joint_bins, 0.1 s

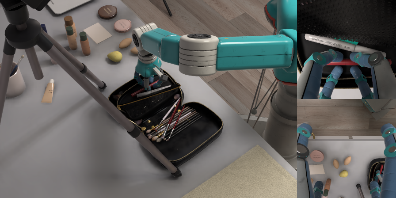R joints 107 39 -73 84 107 -97 -21, 477 -77 247, 0 0 -100, 0 100 0, 126, tips 0 -73 123, 72 0 123, 0 72 123, -72 0 123. L joints 101 50 -109 91 -74 60 143, 512 216 37, 0 0 -100, 1 100 0, 21, tips 0 17 123, 16 0 123, 0 -18 123, -18 0 123. Torso joints 333. Camera 261 1191 1175, 16 -62 -77, -98 -20 -5

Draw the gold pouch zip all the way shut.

128 128 128 128 128 128 128 255 128 128 128 128 128 128 128 128 128 128 128 128 128 128 128 128 128 128 128 46 128 128 128 128 128 128 128 128 128 129 128 127 128
